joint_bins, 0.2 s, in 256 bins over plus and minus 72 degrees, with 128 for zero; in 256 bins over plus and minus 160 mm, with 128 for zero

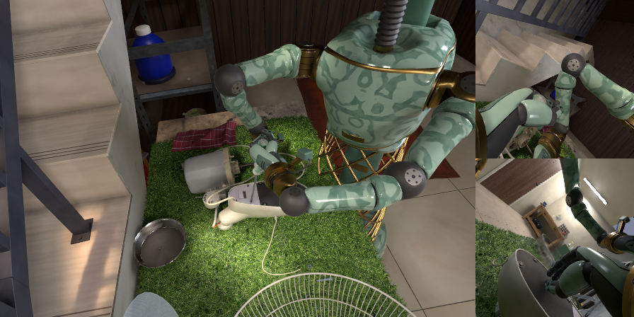R joints 103 18 -12 132 -71 83 -37, 287 -111 100, 36 35 -86, 37 79 48, 5, tips 13 32 103, 18 50 105, 4 50 105. L joints 69 -5 110 49 -35 -77 -5, 294 -144 289, -95 -29 -13, -28 96 -7, 0, tips 30 -57 88, 16 -32 54, 5 -32 51. Torso joints 473. Camera 730 144 740, -52 -48 -71, -60 79 -10

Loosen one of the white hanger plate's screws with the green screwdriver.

128 128 128 128 128 128 128 87 128 129 128 128 128 128 128 128 128 119 145 127 165 125 165 138 0 128 128 128 128 128 128 128 128 128 128
